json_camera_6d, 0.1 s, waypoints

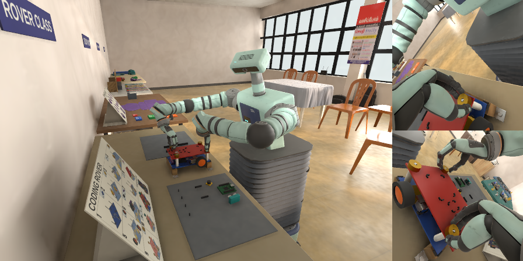R -126 84 1085, 1 94 35, 62 27 -73, 18, tips 12 24 104, 20 54 104, 5 54 104. L 54 92 1049, 2 94 34, -13 34 -93, 21, tips 15 -23 104, 20 -56 105, 5 -57 105. Base. Camera 560, -1 -94 -35
{"right": {"position": [-0.126, 0.084, 1.085], "rotation": [0.783, -0.227, 0.580, 0.622, 0.271, -0.734], "gripper": 0.018, "thumb": [0.012, 0.024, 0.104], "index": [0.020, 0.054, 0.104], "middle": [0.005, 0.054, 0.104]}, "left": {"position": [0.054, 0.092, 1.049], "rotation": [0.992, 0.028, -0.126, -0.128, 0.341, -0.931], "gripper": 0.021, "thumb": [0.015, -0.023, 0.104], "index": [0.020, -0.056, 0.105], "middle": [0.005, -0.057, 0.105]}, "base": [0.000, 0.000, 0.000]}

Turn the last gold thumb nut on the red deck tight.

{"right": {"position": [-0.126, 0.084, 1.084], "rotation": [1.000, -0.012, 0.007, 0.010, 0.357, -0.934], "gripper": 0.003, "thumb": [0.014, 0.035, 0.100], "index": [0.019, 0.051, 0.103], "middle": [0.005, 0.051, 0.102]}, "left": {"position": [0.055, 0.090, 1.049], "rotation": [0.862, -0.194, 0.469, 0.507, 0.286, -0.813], "gripper": 0.024, "thumb": [0.014, -0.022, 0.104], "index": [0.020, -0.058, 0.105], "middle": [0.005, -0.059, 0.105]}, "base": [0.000, -0.001, 0.000]}
